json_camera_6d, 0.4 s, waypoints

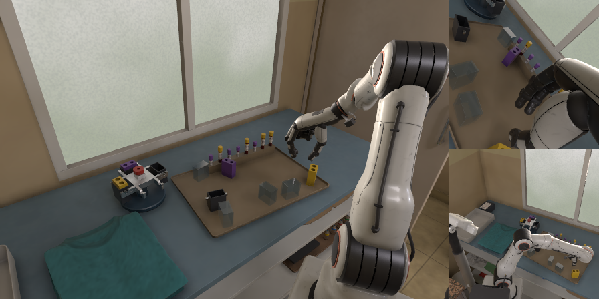R 292 16 1076, -6 84 54, -90 -27 33, 37, tips 21 37 176, 34 96 178, 9 95 178, -14 57 93, -30 56 85. Base. Camera 709, 1 -85 -52
{"arm": {"position": [0.292, 0.016, 1.076], "rotation": [-0.424, 0.471, -0.774, -0.904, -0.273, 0.329], "gripper": 0.037, "thumb": [0.021, 0.037, 0.176], "index": [0.034, 0.096, 0.178], "middle": [0.009, 0.095, 0.178], "ring": [-0.014, 0.057, 0.093], "little": [-0.030, 0.056, 0.085]}, "base": [0.000, 0.000, 0.000]}

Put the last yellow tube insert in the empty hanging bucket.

{"arm": {"position": [0.344, 0.030, 1.089], "rotation": [-0.395, 0.473, -0.787, -0.917, -0.251, 0.309], "gripper": 0.037, "thumb": [0.021, 0.037, 0.176], "index": [0.034, 0.096, 0.177], "middle": [0.009, 0.095, 0.178], "ring": [-0.014, 0.057, 0.093], "little": [-0.030, 0.056, 0.084]}, "base": [0.000, 0.000, 0.000]}
